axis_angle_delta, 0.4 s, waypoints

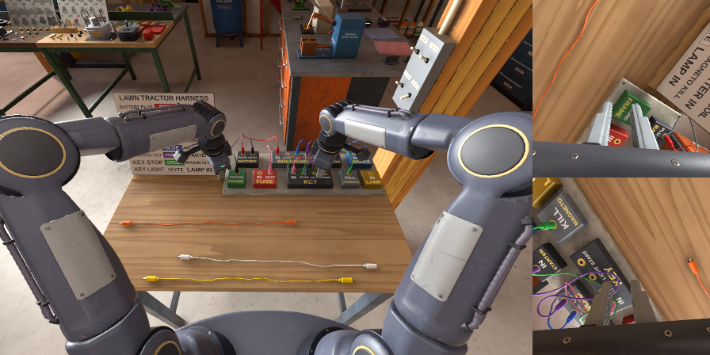R 549 -175 156, 17 -3 -99, -87 47 -16, 22. L 544 147 158, 19 5 -98, 85 49 19, 22. Base. Head 0 49. Camera 51 0 692, 66 0 -75, 0 -100 0

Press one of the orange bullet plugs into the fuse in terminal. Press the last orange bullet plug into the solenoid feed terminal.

right position: -4.9 6.1 -3.5; rotation: -0.69 0.42 0.59 20.3
left position: -4.8 14.0 -3.4; rotation: 0.64 0.43 -0.64 21.3
base: 0.0 0.0 0.0
head: -0.1 0.0
